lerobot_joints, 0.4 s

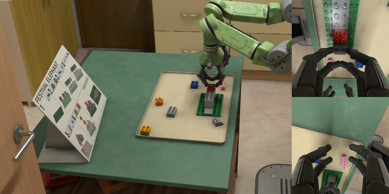R joints -6 -32 72 57 139 121 -51, 433 -158 839, -1 0 -100, -96 -27 0, 43, tips 18 -29 147, 18 30 147, -18 30 147, -18 -30 146. L joints -27 -7 38 75 52 -132 -103, 433 -3 838, -1 -6 -100, 100 0 -1, 25, tips 19 19 146, 18 -22 146, -18 -5 141, -18 5 141. Torso joints 747. Base. Camera 264 1584 1762, 23 -82 -53, -97 -23 -7
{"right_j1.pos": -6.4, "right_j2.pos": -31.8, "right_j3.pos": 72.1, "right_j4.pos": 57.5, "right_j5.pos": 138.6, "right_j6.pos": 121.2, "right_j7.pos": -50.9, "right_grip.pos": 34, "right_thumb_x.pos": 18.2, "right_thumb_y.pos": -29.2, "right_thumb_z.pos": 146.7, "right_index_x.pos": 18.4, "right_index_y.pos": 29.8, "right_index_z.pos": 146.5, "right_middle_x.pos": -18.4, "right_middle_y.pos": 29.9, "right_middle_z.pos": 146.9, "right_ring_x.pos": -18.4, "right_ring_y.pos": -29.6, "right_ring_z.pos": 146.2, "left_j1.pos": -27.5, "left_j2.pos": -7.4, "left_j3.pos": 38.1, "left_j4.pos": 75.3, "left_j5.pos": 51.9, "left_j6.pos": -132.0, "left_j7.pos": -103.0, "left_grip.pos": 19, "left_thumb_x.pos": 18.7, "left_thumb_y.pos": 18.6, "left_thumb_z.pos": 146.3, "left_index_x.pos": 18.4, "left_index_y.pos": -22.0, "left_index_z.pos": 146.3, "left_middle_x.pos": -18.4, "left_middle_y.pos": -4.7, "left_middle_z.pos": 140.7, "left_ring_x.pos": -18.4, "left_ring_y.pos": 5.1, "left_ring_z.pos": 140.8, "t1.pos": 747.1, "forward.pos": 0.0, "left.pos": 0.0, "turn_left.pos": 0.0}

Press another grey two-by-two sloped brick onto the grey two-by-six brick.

{"right_j1.pos": -6.4, "right_j2.pos": -31.8, "right_j3.pos": 72.1, "right_j4.pos": 57.5, "right_j5.pos": 138.6, "right_j6.pos": 121.3, "right_j7.pos": -50.9, "right_grip.pos": 34, "right_thumb_x.pos": 18.2, "right_thumb_y.pos": -29.2, "right_thumb_z.pos": 146.7, "right_index_x.pos": 18.4, "right_index_y.pos": 29.8, "right_index_z.pos": 146.4, "right_middle_x.pos": -18.4, "right_middle_y.pos": 29.6, "right_middle_z.pos": 146.4, "right_ring_x.pos": -18.4, "right_ring_y.pos": -29.2, "right_ring_z.pos": 146.3, "left_j1.pos": -27.4, "left_j2.pos": -7.4, "left_j3.pos": 37.8, "left_j4.pos": 75.4, "left_j5.pos": 51.5, "left_j6.pos": -131.4, "left_j7.pos": -103.4, "left_grip.pos": 8, "left_thumb_x.pos": 18.6, "left_thumb_y.pos": -12.8, "left_thumb_z.pos": 129.6, "left_index_x.pos": 18.4, "left_index_y.pos": 21.9, "left_index_z.pos": 121.5, "left_middle_x.pos": -18.4, "left_middle_y.pos": 19.4, "left_middle_z.pos": 125.6, "left_ring_x.pos": -18.4, "left_ring_y.pos": -19.5, "left_ring_z.pos": 125.6, "t1.pos": 747.1, "forward.pos": 0.0, "left.pos": 0.0, "turn_left.pos": 0.0}
